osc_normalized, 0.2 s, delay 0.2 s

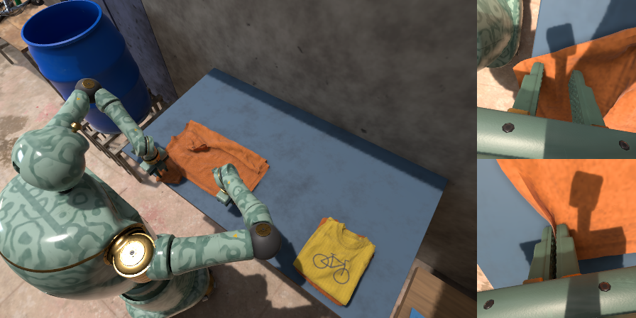R 432 -224 15, -1 0 -100, 100 1 -1, 3. L 353 116 14, 0 0 -100, 100 1 0, 29. Base. Camera 163 -560 1020, 37 37 -85, 61 -79 -8

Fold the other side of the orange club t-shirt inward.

[0.002, -0.002, 0.000, 0.000, 0.000, 0.000, 0.89, 0.044, 0.003, 0.000, -0.007, -0.007, -0.003, 0.77, 0.000, 0.000, 0.000]
